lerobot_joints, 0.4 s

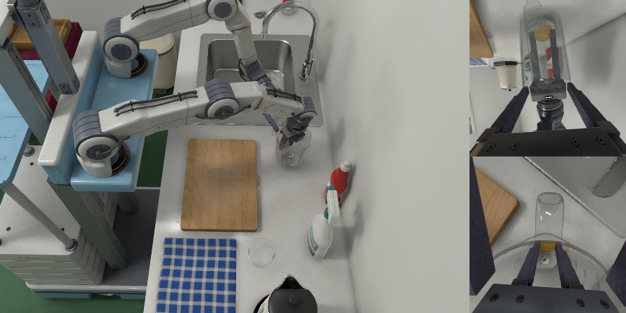R joints -18 79 43 12 61 70, 819 40 957, -10 16 -98, 85 53 0, 30. L joints 10 65 102 109 71 -168, 811 54 1065, 51 -82 -25, 85 53 1, 80. Torso joints 892. Camera 634 -798 2110, 0 56 -83, 100 1 1
{"right_j1.pos": -18.2, "right_j2.pos": 79.1, "right_j3.pos": 43.1, "right_j4.pos": 12.3, "right_j5.pos": 61.1, "right_j6.pos": 70.1, "right_grip.pos": 38, "left_j1.pos": 9.6, "left_j2.pos": 64.8, "left_j3.pos": 102.1, "left_j4.pos": 108.6, "left_j5.pos": 71.0, "left_j6.pos": -167.7, "left_grip.pos": 100, "t1.pos": 892.3}

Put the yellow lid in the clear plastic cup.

{"right_j1.pos": -18.1, "right_j2.pos": 68.3, "right_j3.pos": 48.5, "right_j4.pos": 11.7, "right_j5.pos": 66.4, "right_j6.pos": 71.2, "right_grip.pos": 0, "left_j1.pos": 10.5, "left_j2.pos": 59.5, "left_j3.pos": 106.0, "left_j4.pos": 107.2, "left_j5.pos": 68.6, "left_j6.pos": -165.9, "left_grip.pos": 100, "t1.pos": 891.9}
